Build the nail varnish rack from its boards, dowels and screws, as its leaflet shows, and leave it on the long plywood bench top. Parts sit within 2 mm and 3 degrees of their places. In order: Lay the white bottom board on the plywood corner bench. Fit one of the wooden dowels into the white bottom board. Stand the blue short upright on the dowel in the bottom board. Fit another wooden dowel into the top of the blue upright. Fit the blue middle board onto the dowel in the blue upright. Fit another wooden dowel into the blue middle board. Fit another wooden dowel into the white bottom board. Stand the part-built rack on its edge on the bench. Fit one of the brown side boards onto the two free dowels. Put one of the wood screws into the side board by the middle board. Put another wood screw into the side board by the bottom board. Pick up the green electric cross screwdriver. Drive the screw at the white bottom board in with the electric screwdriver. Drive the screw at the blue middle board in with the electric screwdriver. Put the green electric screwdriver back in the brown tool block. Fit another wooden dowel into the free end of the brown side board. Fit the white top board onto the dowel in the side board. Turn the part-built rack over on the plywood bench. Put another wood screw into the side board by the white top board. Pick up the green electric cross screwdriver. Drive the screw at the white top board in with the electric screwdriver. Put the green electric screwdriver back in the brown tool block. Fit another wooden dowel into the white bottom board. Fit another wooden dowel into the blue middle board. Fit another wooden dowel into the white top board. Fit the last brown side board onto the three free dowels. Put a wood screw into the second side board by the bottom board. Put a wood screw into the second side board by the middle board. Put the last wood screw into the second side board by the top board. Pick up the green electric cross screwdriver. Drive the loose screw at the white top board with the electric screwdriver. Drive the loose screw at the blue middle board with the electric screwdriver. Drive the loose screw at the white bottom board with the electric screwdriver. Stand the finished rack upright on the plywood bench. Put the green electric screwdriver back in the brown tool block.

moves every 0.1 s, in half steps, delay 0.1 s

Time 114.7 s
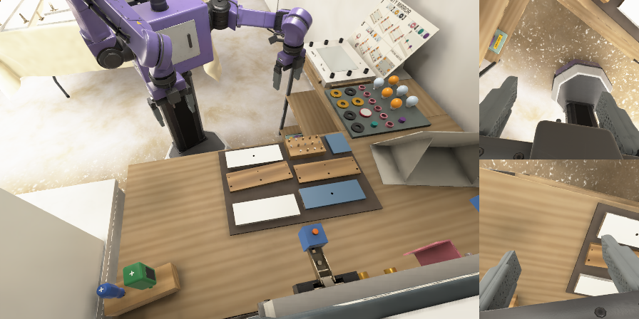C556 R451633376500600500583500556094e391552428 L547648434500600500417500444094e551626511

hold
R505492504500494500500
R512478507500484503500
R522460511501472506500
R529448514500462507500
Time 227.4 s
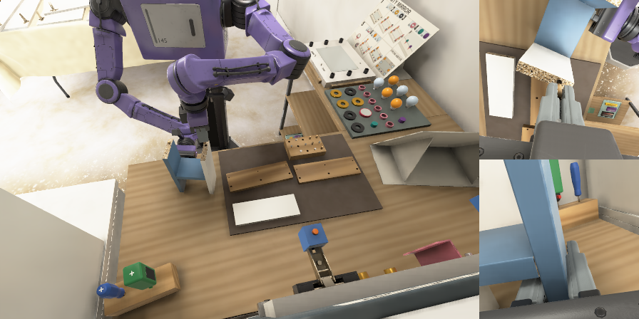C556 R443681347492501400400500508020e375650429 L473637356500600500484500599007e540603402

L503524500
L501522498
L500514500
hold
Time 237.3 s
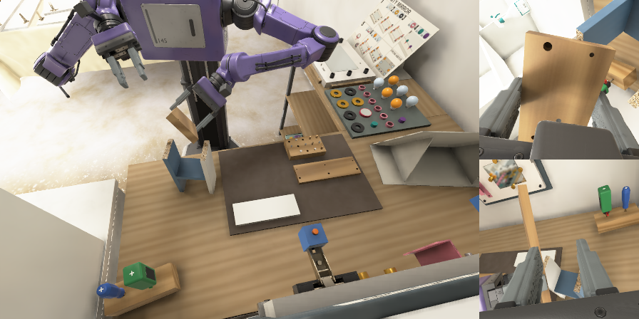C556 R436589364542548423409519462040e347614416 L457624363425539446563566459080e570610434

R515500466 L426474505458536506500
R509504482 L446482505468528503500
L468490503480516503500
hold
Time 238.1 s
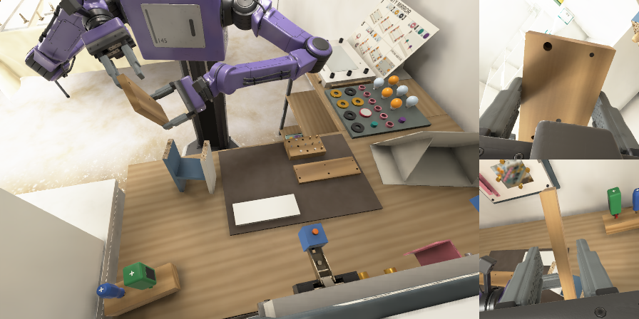C556 R438586358546550426411522459040e347608414 L441618364411521459546550427080e564614426

R510510483
R521522466
R533536450
R537542440
R538540443
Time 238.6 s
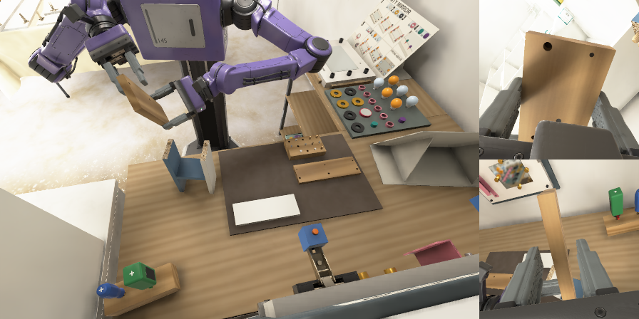C556 R441589353546550426411522459040e350610413 L441618364411521459546550427080e564614426

R530534450499500502500
R521522468
hold
R502504497500500500500
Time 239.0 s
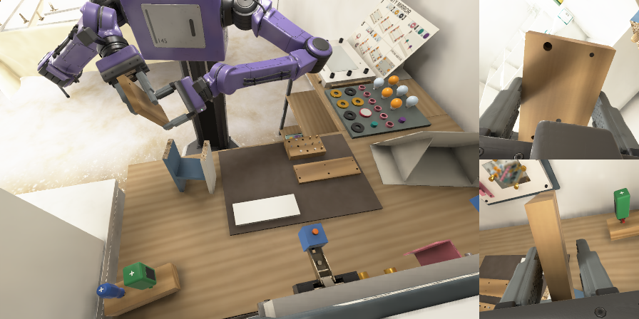C556 R447595345546550427411521459040e355612411 L441618364411521459546550427080e564614426

hold
hold
hold
R500498500500500500460
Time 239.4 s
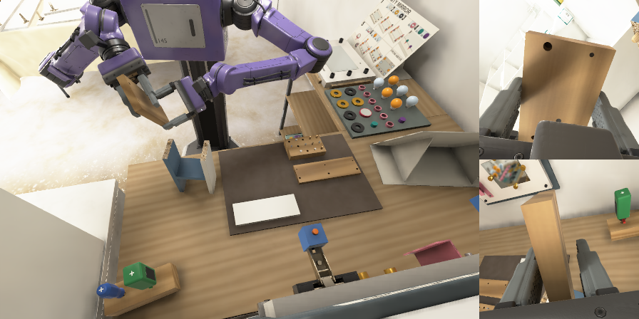C556 R447596344546550427411521459040e356613411 L441618364411521459546550427080e564614426

hold
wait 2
R500500500500500500500
hold
hold
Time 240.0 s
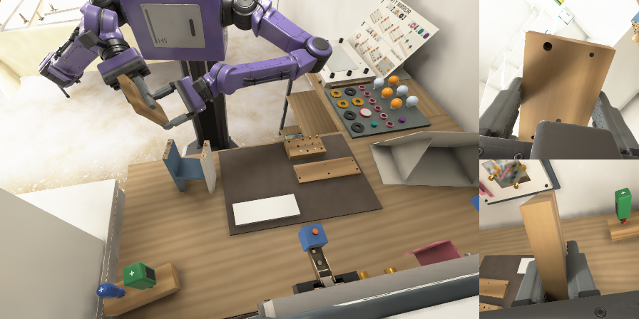C556 R447596344546550427411521459020e356613411 L441618364411521459546551427080e564614426

hold
L502498501498500499514
hold
R499498502
hold
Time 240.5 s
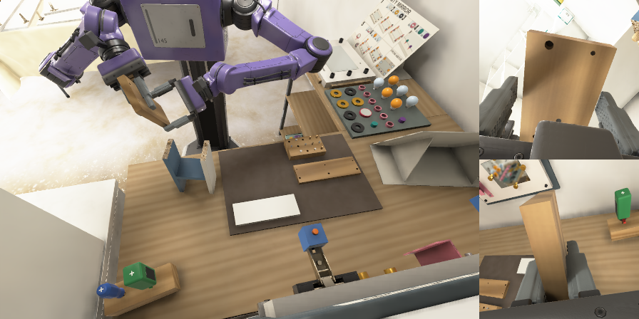C556 R447596344546550427411521459020e356613411 L442618364411521459546550427094e564613426

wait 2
L511498506
L529494514
L552488524502498501500
L567484530503496500500
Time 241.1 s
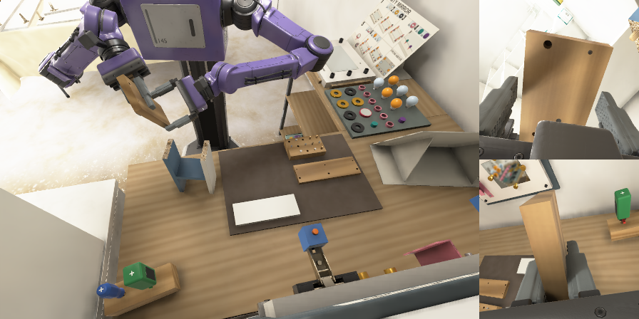C556 R447596344546550427411521459020e356613411 L443618365411521459546550427094e566612427

L568486523511488498500
L556490509522478497500
L540498493532466497500
L532502481541458496500
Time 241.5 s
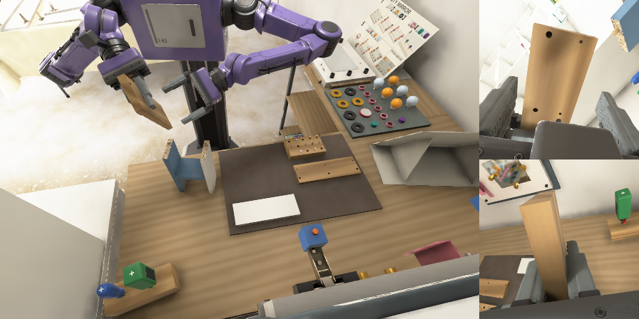C556 R447596344546550427411521459020e356613411 L454615369414524455551554432094e573606437

L528504473545450496500
L529504472548446496500
L526506472551442496500e472512451
L526508472552440494500e467508440
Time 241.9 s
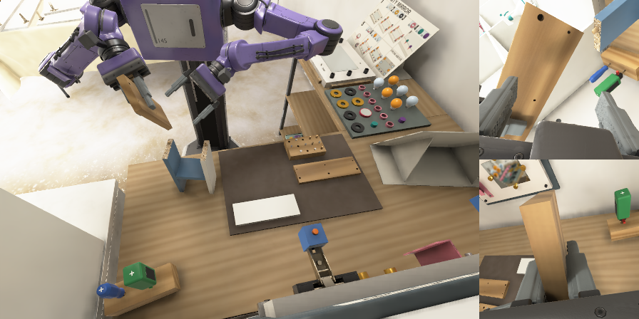C556 R447596344546550427411521459020e356613411 L459616365429539442566566463094e572605436

L526508472554440495500
L525510474554442495500
R500500500499500504500 L524510475555442494500
R500504503496500512500 L524510475555442494500
